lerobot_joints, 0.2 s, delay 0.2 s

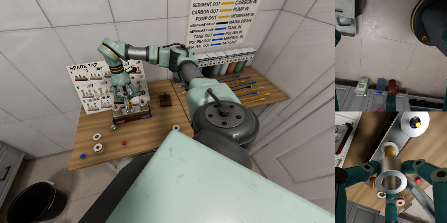R joints 76 54 -72 89 -138 119 31, 520 -363 181, -3 1 -100, -79 62 3, 35, tips 0 -26 146, 22 13 146, -22 13 147. L joints 114 77 -91 123 -122 134 -91, 344 385 337, 0 0 -100, 0 -100 0, 142, tips 0 82 147, 71 -41 147, -71 -41 147. Torso joints 402. Base. Head -57 50. Camera 67 -64 652, 34 -54 -77, -84 -54 0
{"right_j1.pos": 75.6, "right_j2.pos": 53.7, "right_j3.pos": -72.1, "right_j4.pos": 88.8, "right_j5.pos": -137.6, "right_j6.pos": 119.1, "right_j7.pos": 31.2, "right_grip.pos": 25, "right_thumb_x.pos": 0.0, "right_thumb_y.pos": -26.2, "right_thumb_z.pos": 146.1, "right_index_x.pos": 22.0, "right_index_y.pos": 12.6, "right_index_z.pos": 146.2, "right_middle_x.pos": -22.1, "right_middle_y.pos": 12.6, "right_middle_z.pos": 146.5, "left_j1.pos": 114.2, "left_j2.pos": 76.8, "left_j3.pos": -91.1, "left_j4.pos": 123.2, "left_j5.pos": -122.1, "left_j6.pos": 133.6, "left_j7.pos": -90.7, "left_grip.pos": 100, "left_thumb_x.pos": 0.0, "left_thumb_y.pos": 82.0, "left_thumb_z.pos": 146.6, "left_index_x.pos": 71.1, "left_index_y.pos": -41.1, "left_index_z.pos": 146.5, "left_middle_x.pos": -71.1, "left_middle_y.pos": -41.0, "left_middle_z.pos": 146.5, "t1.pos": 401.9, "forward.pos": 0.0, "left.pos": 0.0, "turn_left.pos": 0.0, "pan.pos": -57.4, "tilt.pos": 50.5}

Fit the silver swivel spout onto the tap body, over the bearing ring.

{"right_j1.pos": 74.1, "right_j2.pos": 53.5, "right_j3.pos": -71.6, "right_j4.pos": 87.7, "right_j5.pos": -136.9, "right_j6.pos": 117.8, "right_j7.pos": 31.0, "right_grip.pos": 15, "right_thumb_x.pos": 0.0, "right_thumb_y.pos": -7.3, "right_thumb_z.pos": 138.2, "right_index_x.pos": 0.0, "right_index_y.pos": -2.4, "right_index_z.pos": 133.2, "right_middle_x.pos": 1.6, "right_middle_y.pos": -2.0, "right_middle_z.pos": 132.7, "left_j1.pos": 114.2, "left_j2.pos": 76.8, "left_j3.pos": -91.1, "left_j4.pos": 123.2, "left_j5.pos": -122.1, "left_j6.pos": 133.6, "left_j7.pos": -90.7, "left_grip.pos": 100, "left_thumb_x.pos": 0.0, "left_thumb_y.pos": 82.0, "left_thumb_z.pos": 146.6, "left_index_x.pos": 71.1, "left_index_y.pos": -41.1, "left_index_z.pos": 146.5, "left_middle_x.pos": -71.1, "left_middle_y.pos": -41.0, "left_middle_z.pos": 146.5, "t1.pos": 402.0, "forward.pos": 0.1, "left.pos": 0.0, "turn_left.pos": 0.0, "pan.pos": -57.4, "tilt.pos": 50.5}
